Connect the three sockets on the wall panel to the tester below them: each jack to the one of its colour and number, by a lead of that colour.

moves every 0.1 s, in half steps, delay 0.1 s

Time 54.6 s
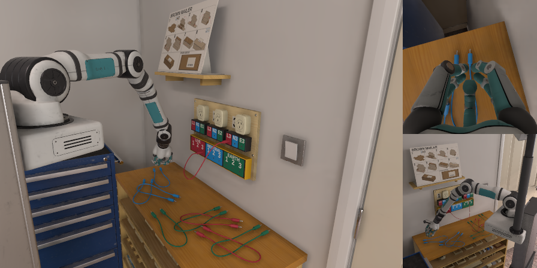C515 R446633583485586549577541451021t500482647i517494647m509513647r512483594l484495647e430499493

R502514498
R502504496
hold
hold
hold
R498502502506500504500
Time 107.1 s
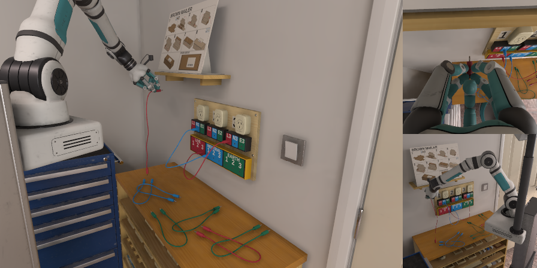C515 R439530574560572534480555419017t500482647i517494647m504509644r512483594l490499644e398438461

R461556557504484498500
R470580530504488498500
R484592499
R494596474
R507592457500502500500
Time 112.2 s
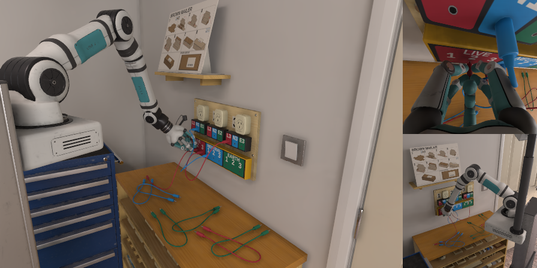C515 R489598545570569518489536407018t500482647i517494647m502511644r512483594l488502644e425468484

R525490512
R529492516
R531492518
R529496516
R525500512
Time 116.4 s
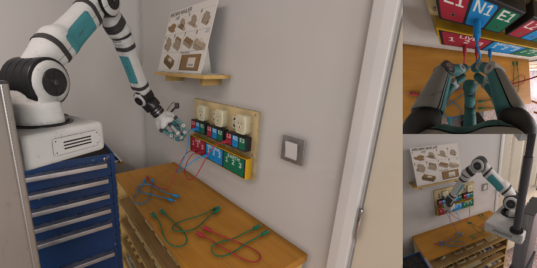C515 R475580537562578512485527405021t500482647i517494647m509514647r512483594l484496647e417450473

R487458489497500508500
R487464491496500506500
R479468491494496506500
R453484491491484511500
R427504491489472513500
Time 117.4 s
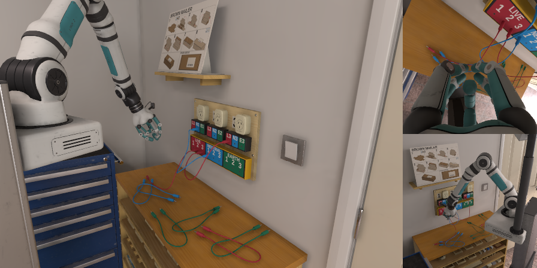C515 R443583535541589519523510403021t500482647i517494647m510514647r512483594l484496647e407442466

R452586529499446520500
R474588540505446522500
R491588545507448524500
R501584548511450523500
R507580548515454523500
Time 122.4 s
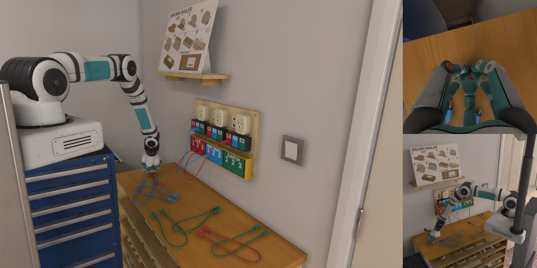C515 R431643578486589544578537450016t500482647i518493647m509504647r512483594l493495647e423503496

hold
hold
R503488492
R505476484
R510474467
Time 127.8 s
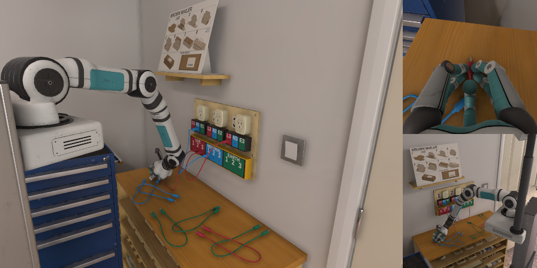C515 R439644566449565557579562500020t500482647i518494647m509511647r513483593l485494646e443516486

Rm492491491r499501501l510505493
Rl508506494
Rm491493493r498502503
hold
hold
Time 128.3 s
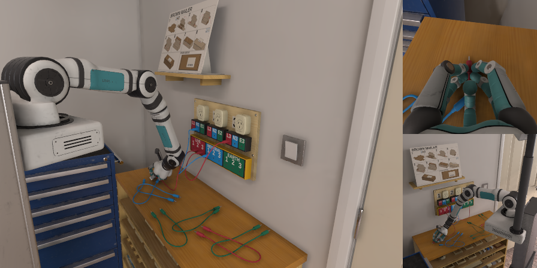C515 R439645566449565556579562500015t500482647i518494647m506505643r512483593l491495644e443516486

hold
hold
hold
R498498498
R498494498
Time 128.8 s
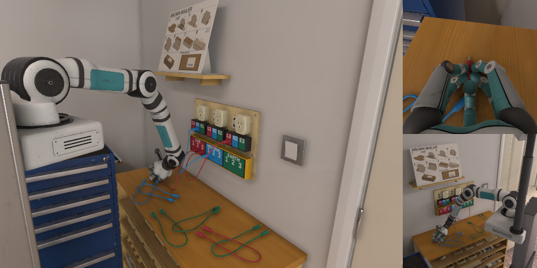C515 R439645566449565556579561500014t500482647i518494647m506505643r512484594l491495644e443516486

R500492496
R500488498r501499499
R502480498
R500474498
R500472498
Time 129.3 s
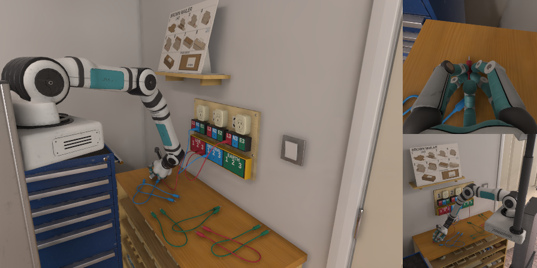C515 R439642566449565557579562500015t500482647i518494647m506505643r512484594l491495644e443512487

R500472498
R502482498
hold
R500498496
hold
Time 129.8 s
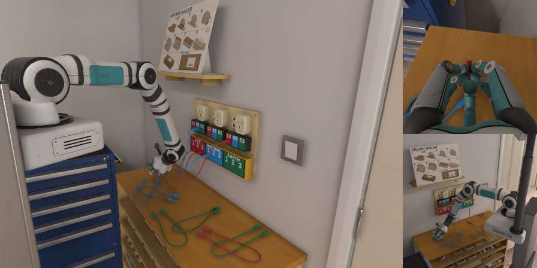C515 R439638566449565557579562500015t500482647i518494647m506505643r512483593l491495644e443509487

hold
R496496494
R489494491502500502500
R483492487
R475492482
R464490474
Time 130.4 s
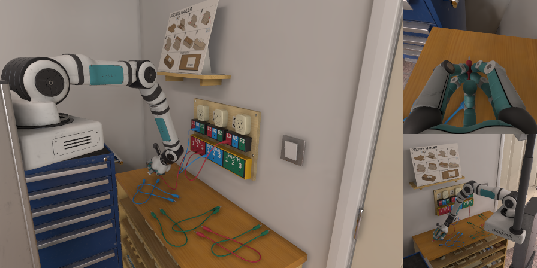C515 R437637565449564557578562500015t500482647i518494647m506505643r512483593l491495644e443507487

R456486471500502502500
R452480467
R448474465500500500500
R450470467
R458466471500498500500
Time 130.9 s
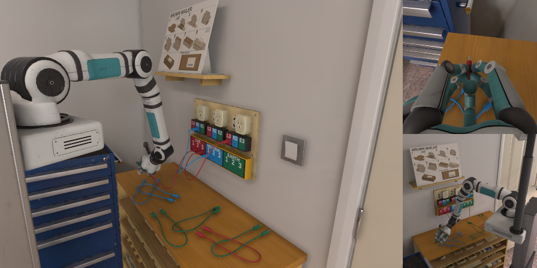C515 R425633557449564558578563500015t500482647i518494647m506505643r512483593l491495644e438498488

R473464480
R487466489
R496468492498500500500
R501466492494502500500
R505460488490504499500
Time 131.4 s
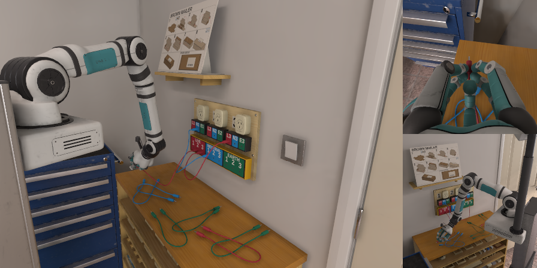C515 R418624552449565557578562500015t500482647i518494647m506505643r512483593l491495644e435487487

R509454479486508499500
R512446471478514497500
R518440463472518496500
R521434455470524494500
R523432448467530490500
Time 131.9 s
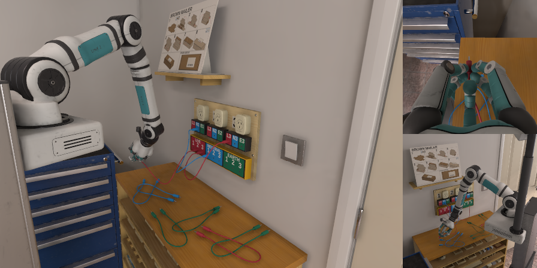C515 R421611546456575550579559481015t500482647i518494647m506505643r512483593l491495644e431470481

R525432444469534486500
R527434444473538484500
R533438446477540481500
R539442449483542479500
R547444453491546479500
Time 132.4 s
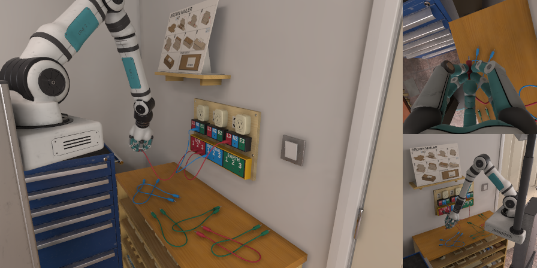C515 R431593531486591538570536439015t500482647i518494647m506505643r512483593l491495644e419443463

R553448457497548478500
R560452460501548478500
R564456466507548480500
R566464472511546481500
R565470476513542483500
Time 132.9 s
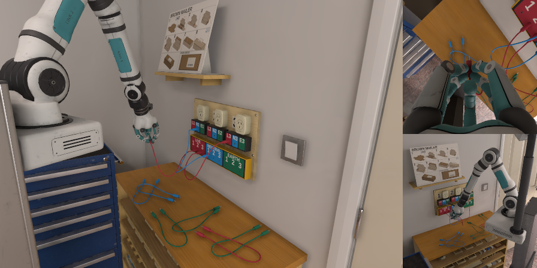C515 R446580522517591537545526415015t500482647i518494647m506505643r512483593l491495644e414434452

R567470482517540483500
R579468481523546485500
R591466480529550484500
R595466480535548484500
R593472484535544486500
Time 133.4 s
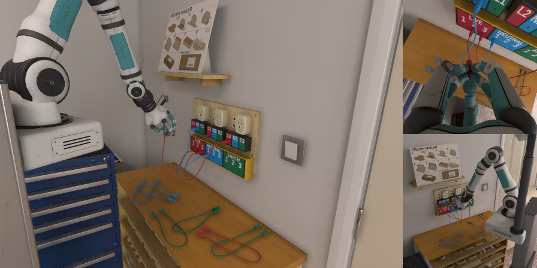C515 R467571517546579540511539409015t500482647i518494647m506505643r512483593l491495644e415432448

R590484492531536490500
R580500501526528492500
R565516510518518495500
R549522515510508495500
R533520512
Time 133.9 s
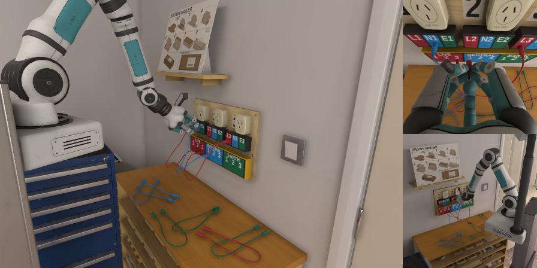C515 R490568517565564542489562422015t500482647i518494647m505505643r512483593l491495644e424438453

R518514507
R510508503
R506506502
hold
hold
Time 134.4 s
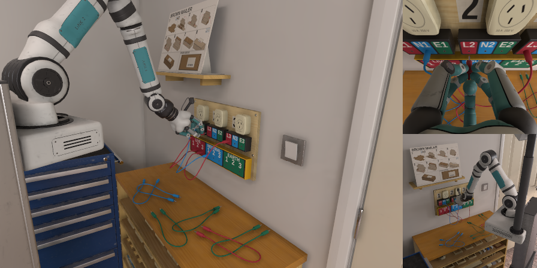C515 R496573520566562542489563423015t500482647i518494647m505505643r512483593l491495644e428442457

hold
hold
hold
R504498500
R506500502
R506502502
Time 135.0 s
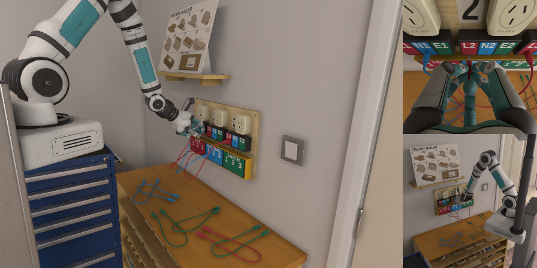C515 R497573520566562542489563423015t500482647i518494647m505505643r512483593l491495644e428442457

R508500501
R510498501
R510498503
R510498503
R508496501
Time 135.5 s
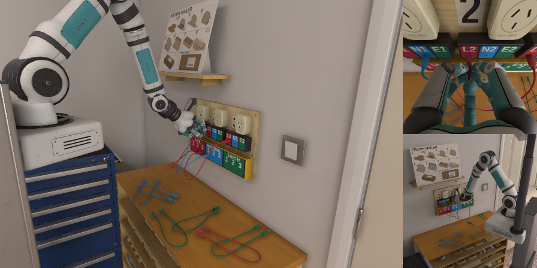C515 R499573522566563542489563423015t500482647i518494647m505505643r512483593l491495644e430443458

R508494501
R508494501
hold
hold
hold
hold
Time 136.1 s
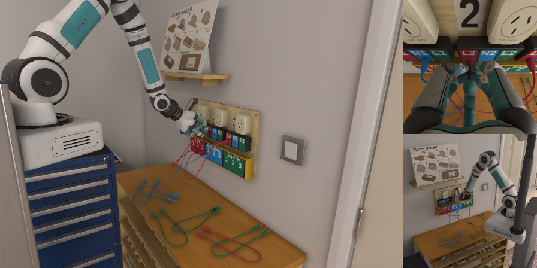C515 R500573523566563542489563423015t500482647i518494647m505506643r512483593l490496644e430444458

R508494503
R514492507
R518492507
R519492509
R523490511m495490493l511502494
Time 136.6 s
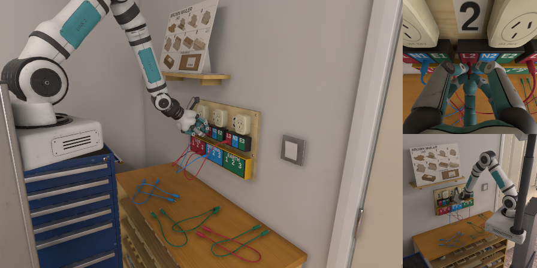C515 R502572523565563542489563423015t500482647i518494647m503507644r512483593l488498644e431444458

R527490514
R531490516m495489493l512501494
R535492520
hold
R527500516
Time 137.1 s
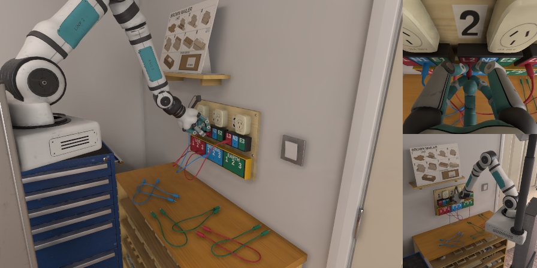C515 R503571524565564542489562423018t500482647i518494647m499512643r512483593l484503644e431444457

R514502507
R502502500
R496502496
R494500494l513501494
R496496494m494491494
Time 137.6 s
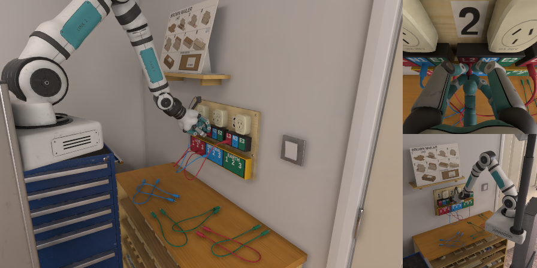C515 R503572524565563542489563423016t500482647i518494647m502508643r512483593l487499645e431444458

R498496496l510505494
hold
Rm492493493
Rm504505500l495498500
Rm506507501l491497500
Rm506507501l491497500
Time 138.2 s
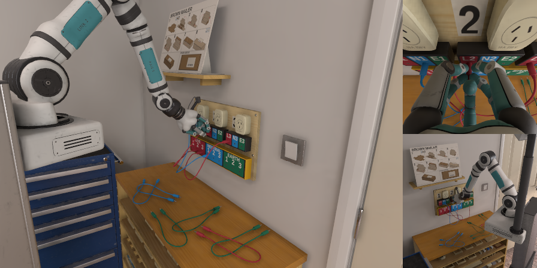C515 R503572524566562542489563423015t500482647i518494647m503508643r512483593l487498645e431444458

Rm506508502l496498501
Rm503502502l502499501
Rl504500501
Rm500498502l504500501
Rm499498501
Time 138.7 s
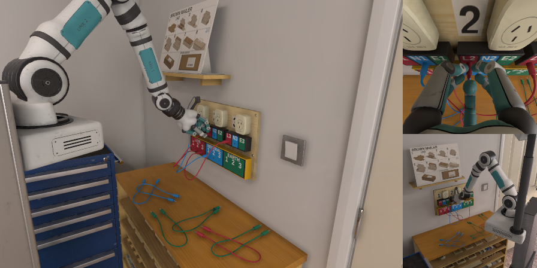C515 R502572524566562542489563423022t500482647i518494647m510515646r512483593l482495646e431444458

hold
Rl501500500
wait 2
R496494494
R491488491
R485482487
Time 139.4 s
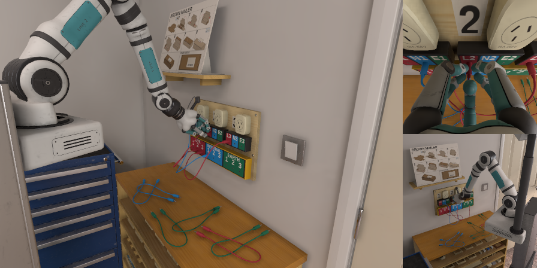C515 R502572524566563542489563423021t500482647i518494647m509514647r512483593l484495647e430444457

R479478483498500502500
R471470480496502502500
R467466478494502504500
R471468480494500506500
R477472481494500506500
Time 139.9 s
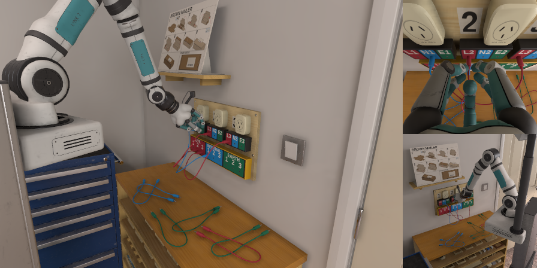C515 R495564519565565540487560421021t500482647i518494647m509514647r512483593l484495647e423436450

R481478483495500508500
R483482483495500508500
R484488471491498511500
R481498453487492515500
R481518427483486517500
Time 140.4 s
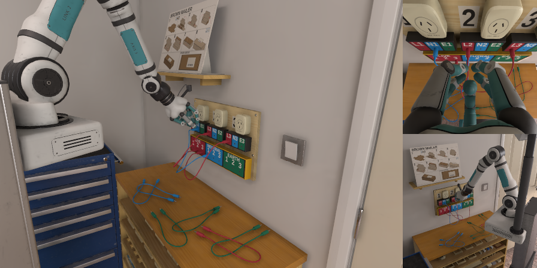C515 R490560514559572536484555418021t500482647i518494647m509514647r512483593l484495647e418432444

R486538405477484517500
R491552396475482520500
R495558396477480521500
R502562398479476523500
R508564405482472525500
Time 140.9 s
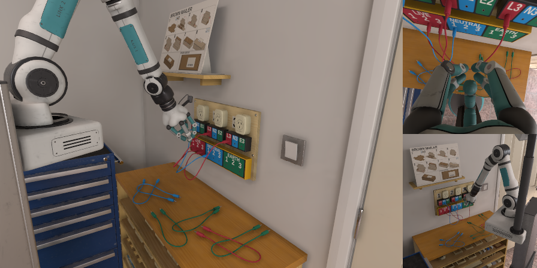C515 R486571490540587528490534407021t500482647i518494647m509514647r512483593l484495647e421430436

R515562417488468525500
R522560429493464522500
R530560436499458522500
R534562442503452522500
R539560447509448519500
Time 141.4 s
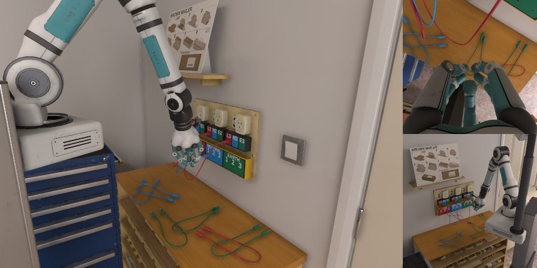C515 R490588469510596527515526405021t500482647i518494647m509514647r512483593l484495647e441438432

R541558453515446517500
R542554459519446513500
R540552465521446509500
R540548469524446506500
R538548472526448504500
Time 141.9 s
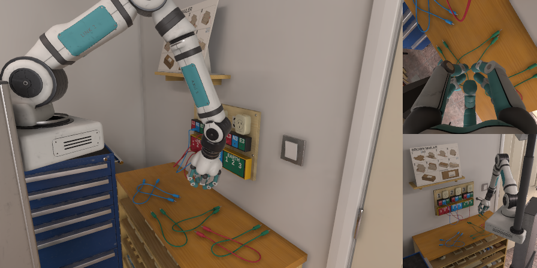C515 R502605457476589539558545432021t500482647i518494647m509513647r512483593l484495647e469463423

R538546472528448500500
R536546472528448496500
R534544474528450496500
R531544478526454496500
R525544480522462495500
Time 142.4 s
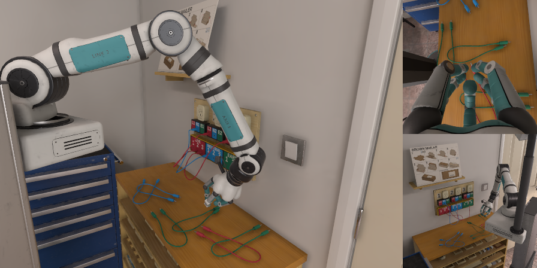C515 R511617450457579544579557476021t500482647i518494647m509513647r512483593l484495647e480484418

R519546485518470495500
R513546489512480495500
R508546494508486496500
R502540496
R500534498502498498500
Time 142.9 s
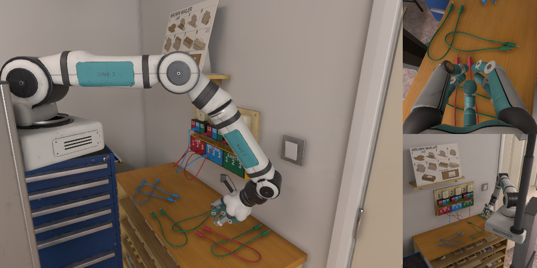C515 R517630446448574543583555507021t500482647i518494647m509514647r512483593l484495647e484506416

R500522500
R498514500
hold
hold
R498498500
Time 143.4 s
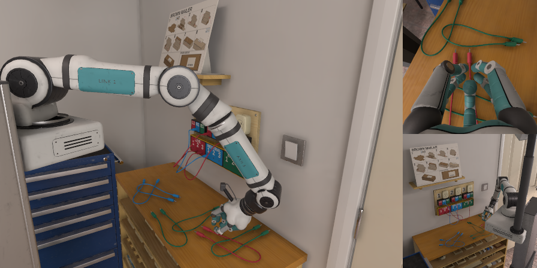C515 R517636446448573543583555508021t500482647i518494647m509514647r512483593l484495647e484512416

hold
hold
R496498502
hold
R496498500
hold
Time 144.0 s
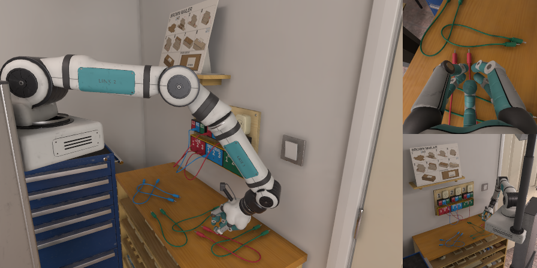C515 R517636447448574543583555508021t500482647i518494647m509514647r512483593l484495647e484512416

hold
R488502507
R479506513500498500500
R471512520500496500500
R467518522
R475524516500498500500
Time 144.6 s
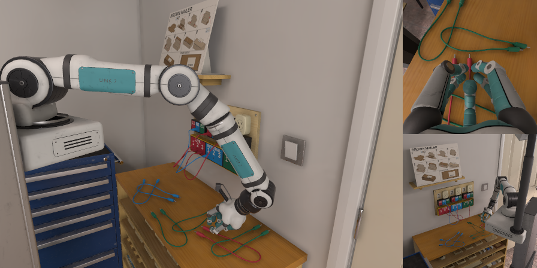C515 R512639450447573542583555509021t500482647i518494647m509514647r512483593l484495647e484511418

R486524507
R494522502
R498518500500500500500
R500510498
R498504498
